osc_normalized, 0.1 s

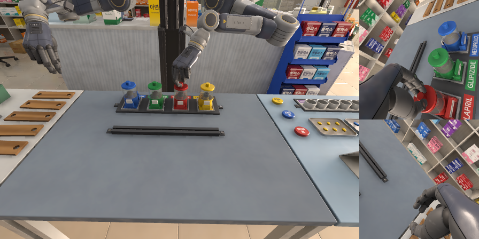R 414 -387 202, 0 0 -100, 94 33 0, 26, tips 14 27 124, 24 67 125, 6 67 125, -10 40 66, -21 39 60. L 357 49 123, 0 0 -100, -70 72 0, 9, tips 15 -34 124, 23 -57 125, 6 -59 125, -10 -43 56, -22 -42 51. Base. Camera 982 36 445, -77 1 -64, 0 100 2

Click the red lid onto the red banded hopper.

[0.000, 0.000, 0.000, 0.000, 0.000, 0.000, 0.46, 0.000, 0.000, 0.000, 0.000, 0.000, 0.000, 0.000, 0.000, 0.000, 0.000, 0.000, 0.000, 0.000, 0.000, 0.000, 0.000, 0.000, 0.000, 0.000, 0.000, 0.000, 1.00, 0.000, 0.000, 0.000, 0.000, 0.000, 0.000, 0.000, 0.000, 0.000, 0.000, 0.000, 0.000, 0.000, 0.000, 0.000, 0.000, 0.000, 0.000]
